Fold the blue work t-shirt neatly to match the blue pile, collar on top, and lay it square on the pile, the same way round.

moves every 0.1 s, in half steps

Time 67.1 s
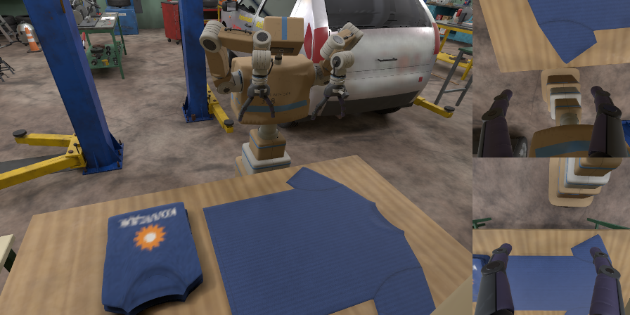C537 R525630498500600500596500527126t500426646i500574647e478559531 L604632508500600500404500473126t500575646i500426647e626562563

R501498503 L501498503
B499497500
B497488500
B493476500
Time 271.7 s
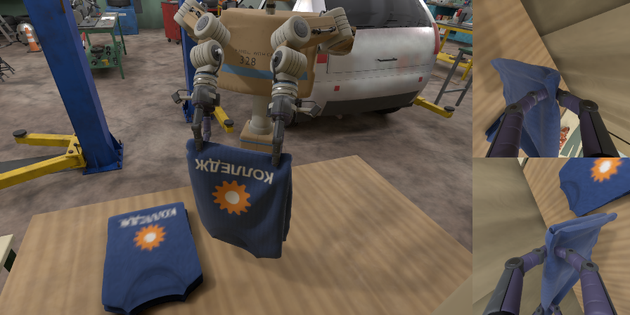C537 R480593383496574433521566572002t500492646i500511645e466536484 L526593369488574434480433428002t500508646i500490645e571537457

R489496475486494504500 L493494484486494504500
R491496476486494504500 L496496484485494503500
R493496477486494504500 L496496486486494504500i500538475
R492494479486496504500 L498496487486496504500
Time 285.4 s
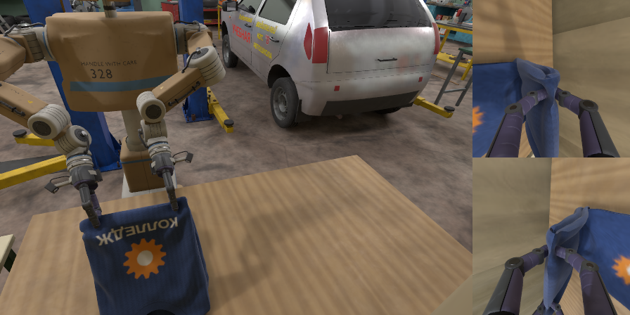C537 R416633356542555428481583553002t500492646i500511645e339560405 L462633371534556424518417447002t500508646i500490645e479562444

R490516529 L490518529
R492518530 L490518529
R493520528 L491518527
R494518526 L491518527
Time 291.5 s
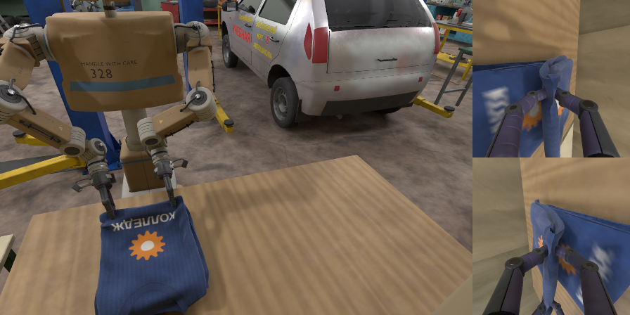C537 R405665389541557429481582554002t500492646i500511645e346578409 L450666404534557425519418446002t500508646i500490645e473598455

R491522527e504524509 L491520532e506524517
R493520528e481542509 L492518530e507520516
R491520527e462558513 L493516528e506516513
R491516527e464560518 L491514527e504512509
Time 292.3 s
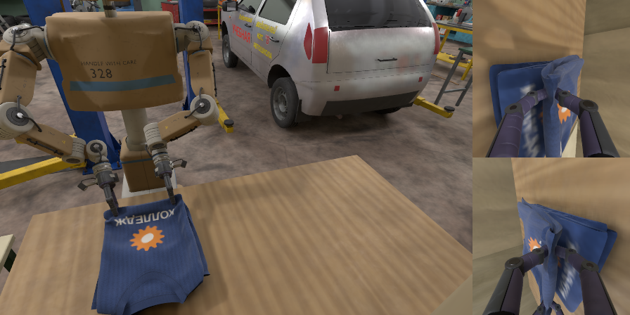C537 R402673399541557429481581555002t500492646i500511645e339596416 L447673415534557425519418446002t500508646i500490645e475606462

R493508519e494530518 L495508520
R496504514e497518512
hold
hold
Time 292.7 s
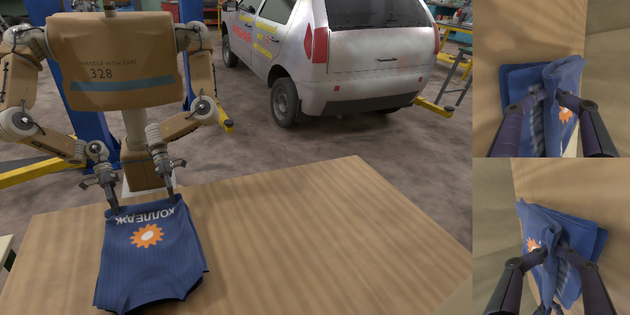C537 R401675402541557429481582554002t500492646i500511645e338600418 L446675417534557425519418446002t500508646i500490645e475607463

hold
hold
R500500504498500499500e494510506 L499500506
R499502506e493518512 L498502508498500499500
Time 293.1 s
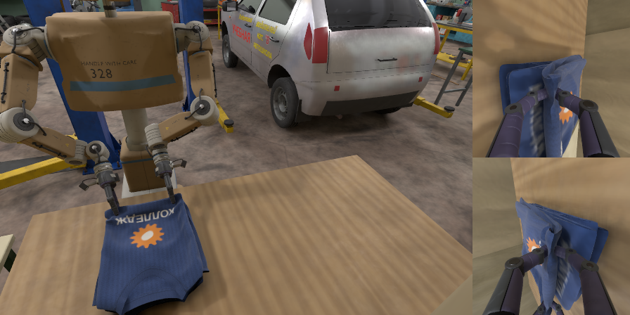C537 R401675402541556429481582554002t500492646i500511645e338600419 L446675417534557425519418446002t500508646i500490645e475608463

R497502510496498500500e494522515 L498502508496500500500
R497502510494498499500e494522518 L498502508496500500500
R497504510e495524520 L497504510497500498500
R497506510495500497500e495524520 L497506510497500498500
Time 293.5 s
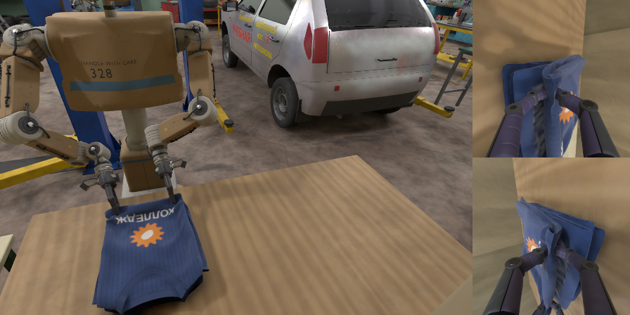C537 R401676403542554427481584552002t500492646i500511645e337605422 L446677418534555424518416448002t500508646i500490645e473608463

R494506510494500499500e498524520 L497506510494500499500
R496504511494500499500e501520519 L497504510494498499500
R498504511e499518518 L497504510
R498504511495500497500e497516517 L497504510497500498500
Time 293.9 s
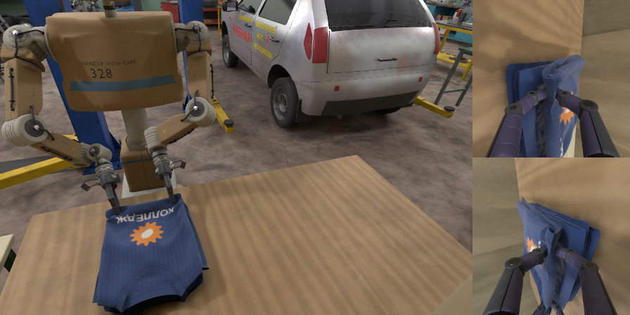C537 R400678404543551426483585549002t500492646i500511645e337609426 L445678420535552422518414451002t500508646i500490645e471609464

R498504508e497516517 L498504508
R498502508496500500500e495514513 L498502508496500500500
hold
L500498504
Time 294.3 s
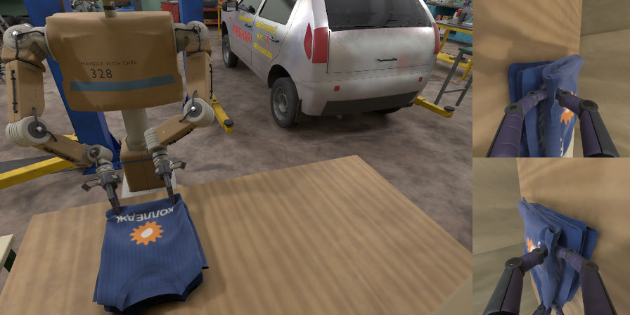C537 R400679405543549424483587547002t500492646i500511645e337612429 L445679421535550421517413453002t500508646i500490645e469610464

L501498503
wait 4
Rt500526484i500466479 Lt500475484i500535478
R500496500t500511493i500482492e488502500 L502496501t500489493i500518491
R500494500t500492499i500503500e486502501 L502494501t500507499i500496500
R499492502501500498500t500486500i500511502e486502501 L500492500t500514500i500488501
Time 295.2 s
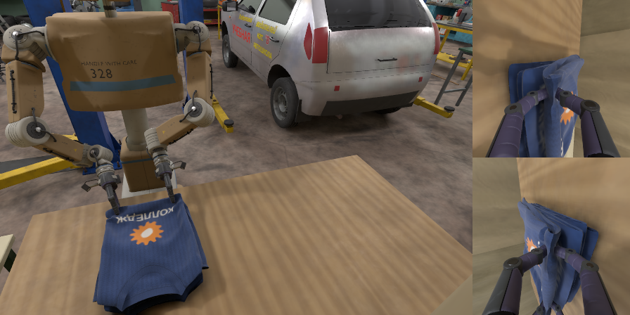C537 R400678405543550425483587547005t500489646i500511645e336613429 L445679421535550421517413453005t500511645i500489645e469610464

R501492503t500486500i500513502e487502499 L500492500502500501500t500514501i500486502
R499494502502500501500i500511502e487502499 Lt500510501
R501494503t500498500i500505501e487502502 L502494501t500502500i500492501
Ri500504500e489502503 Lt500499500i500493501
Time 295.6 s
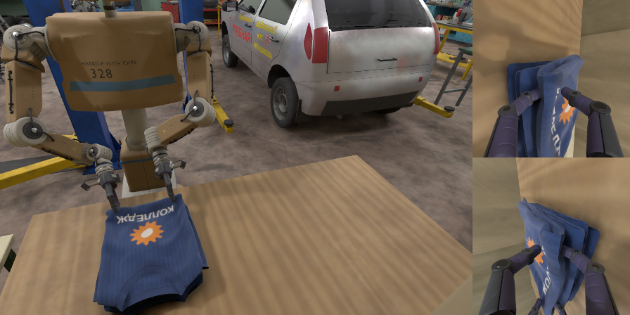C537 R400678405543551425483586548029t500476646i500521647e333613430 L445678420535551421517414452029t500524646i500479646e471610464

R501496503500500500500t500502500i500503500 L499496502500500500500
R499496502 Lt500499500
hold
L501498503
L501498503500500500500
Ri500501501
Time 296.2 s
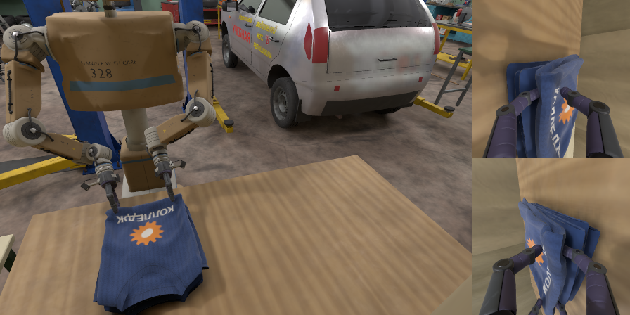C537 R400677405543551425483586548029t500477646i500523646e333613430 L445677420535551421517414452029t500523646i500477646e471610464

R502496501 Li500497501
Ri500500501
hold
R501498503i500499500 Li500498501
hold
Ri500499499
R501496503t500488500i500511499 Lt500512500i500485500
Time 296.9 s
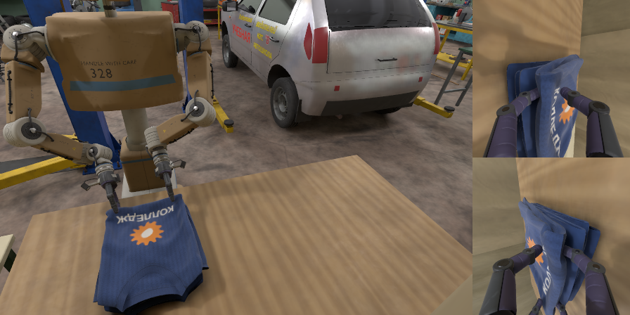C537 R400677405543551425483586548029t500477646i500523647e333613430 L445677420535551421517414452030t500523646i500477647e471610464

R501494503t500486500i500513499e493502500 L501496503500500500500t500514500i500481499
R500494504502500501500i500512500e487504502 L500494504502500501500i500479499
R498494508i500510500e486506504 L498494508i500482499
R497494512502500501500i500508500e487506506 L498496511503500499500i500485500
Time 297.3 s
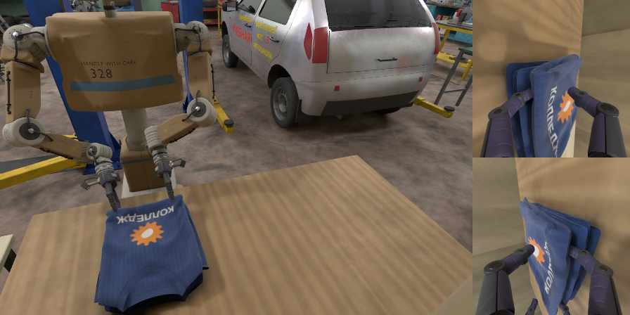C537 R400677405543552426482585549054t500464646i500534646e331614431 L445677421535552422518415451055t500536646i500464646e472610465

R497494512502500501500i500506500e489506507 L497496512503500499500i500487500
R497494512502500501500e490504506 L498496515502500501500
R496494514503500499500i500502500e490506506 L495496516503500502500i500490500
R495494516504500500500i500498500e489506507 L496496514i500493501
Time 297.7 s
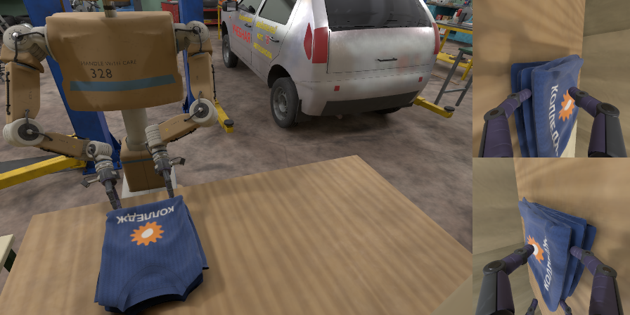C537 R399676408543553427482584551059t500464646i500540646e329615432 L444676423535554423519416449063t500537646i500457646e473612467

R494494518i500497500e489506507 L497496517504500500500i500496501
R494494518503500502500i500497500e489506510 L495494520503500502500i500500501
R494496522505500503500e489508510 L492494521503500502500i500506500
R494496522505500503500e489508510 L491494523506500501500i500509500
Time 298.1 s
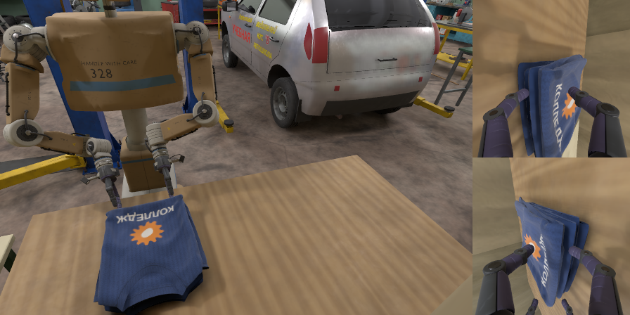C537 R398676411542557429480582554057t500464646i500537646e327617434 L443676426534557425520418447065t500537646i500456647e475614471

R493494524506500501500e489506510 L494496522506500501500i500508500
R492494521506500501500e488506509 L494494522505500503500
R493494519508500502500e488506509 L494494518507500504500i500503500
R495492516508500502500e489504507 L495492516508500502500
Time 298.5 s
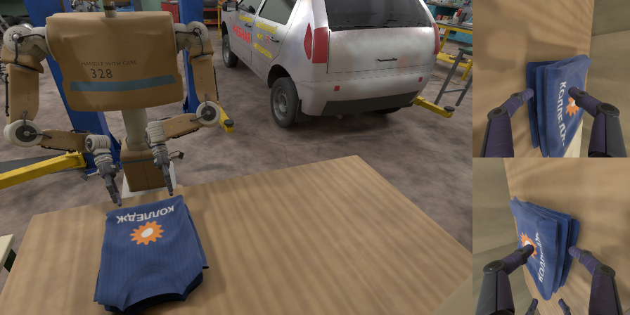C537 R396675415541561432479579558056t500464646i500537646e325618436 L442675430533561428521421442057t500537646i500463647e477617475

R496490514508500502500e490502506 L496490514508500502500
R496486514507500504500e491502507 L496488514508500502500
R496484514507500504500e493502505 L496484514508500502500
R496482511508500502500e493502505 L496482511507500504500
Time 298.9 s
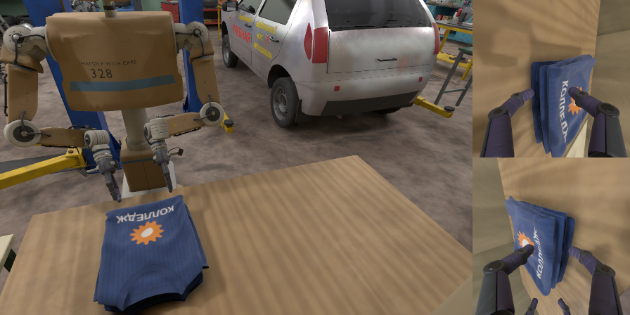C537 R396673418540565436477575562056t500464646i500537646e323619437 L441673433532566432522425438056t500537646i500464647e479620480

R497482510508500502500e494502503 L497482510507500504500
R499478509508500502500e493504508 L498480508508500502500
R499478509508500502500e493506512 L498478508508500502500
R499482506506500501500e493506512 L500482507505500503500
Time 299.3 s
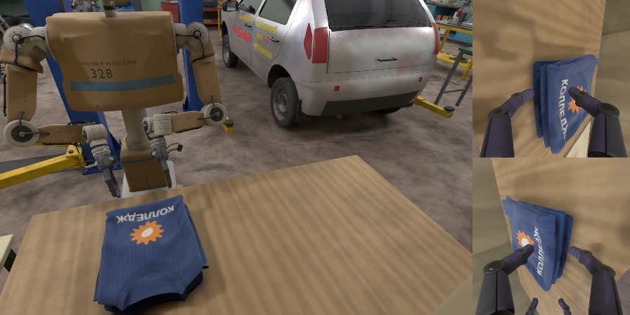C537 R395670419538570440476571567056t500464646i500537646e321620439 L440670435530571436524430433056t500537646i500464647e480623486

R498490503e496502507
Re499500502
hold
hold
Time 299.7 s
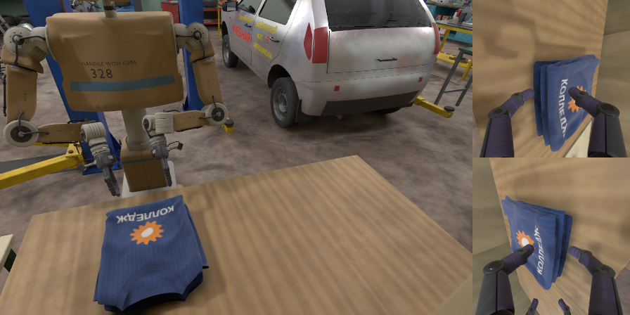C537 R395669419538571441476570568056t500464646i500537646e320620440 L440669435530572437525430433056t500537646i500464647e480623487

hold
hold
L499498502
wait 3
R502494501502500501500t500487500i500512500 L501494498t500512500i500488500
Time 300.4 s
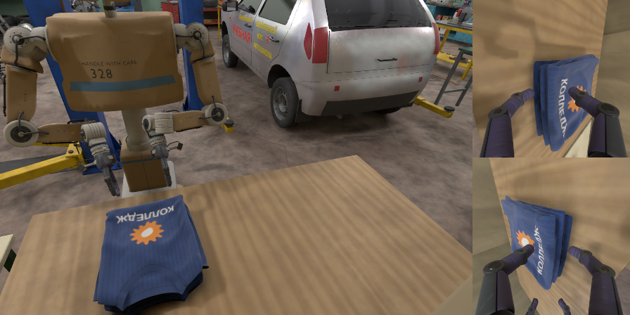C537 R395669419538571441476570568056t500464646i500537646e320620440 L440669435530572437525430433056t500537646i500464647e480623487

R501490498t500476500i500524500e498500508 L502490497503500499500t500524500i500476500
R502488497502500501500t500466500i500533500 L503488495t500533500i500466500
R501486494502500501500i500525500 L503488495t500524500i500473499
R503484490502500501500i500515499 L504486493502500501500t500512500
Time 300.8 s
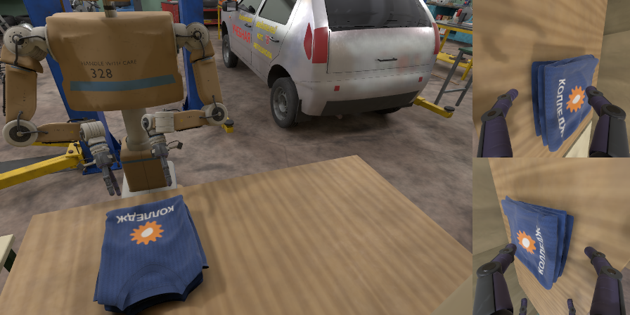C537 R395667418538572442475568569122t500430646i500568647e320620440 L441667434530572438525431432122t500570647i500431647e480623488

R504482489503500502500t500495500 L505482491t500506499
R504478489503500502500t500498500 L506480490502502501500
R505476484503500502500e501482475 L508476486502502501500t500501500
R506474482504500500500e492478474 L510474483502500501500
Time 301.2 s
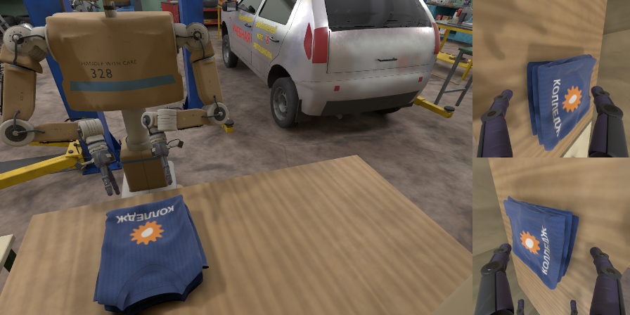C537 R396664415537574443474566570126t500425646i500574646e320618436 L442664431529574439525433430126t500575646i500427646e480624489

R507470481504500500500e482486483 L509472480502500501500
R505468480506500501500e475500506 L509470480502500501500
R507464476506500501500e474514529 L510468478502500501500
R508462475e483526545 L512466475502500501500
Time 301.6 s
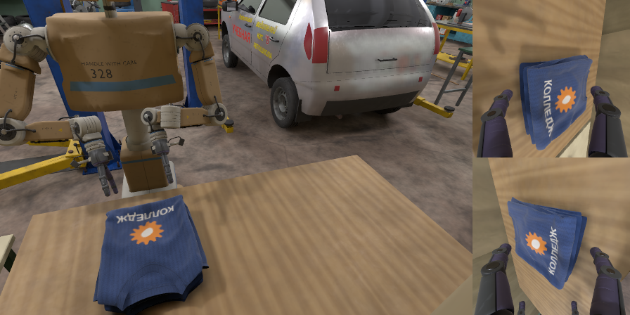C537 R398658410535577446474563573126t500425646i500574646e316617436 L444658426528575441525435429126t500574646i500427646e479625491

R508460475504500500500e499534557 L513462473503500502500
R507460472508500502500e519538562 L513462473504500500500
R506458466510500503500e539536560 L517460471504500500500
R504458461510500503500e554528546 L518458469503500502500
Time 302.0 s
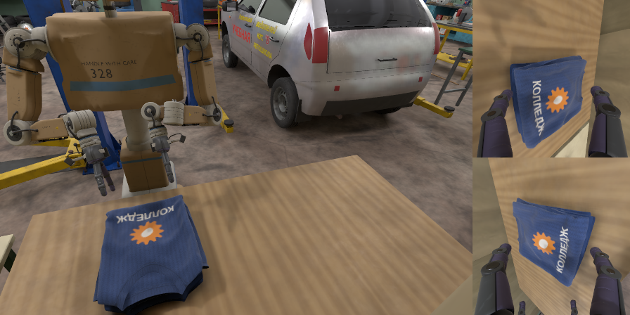C537 R399651404534580451473559576126t500425646i500574646e320624447 L447651420527578444526438426126t500574646i500427646e473626492

R504456458510500503500e562516529 L518456466503500502500
R504456458509502505500e565506512 L518456466504500500500
R504454458509502505500e566498499 L519456464504498500500
R502454457508502502500e564490489 L519456464503498502500
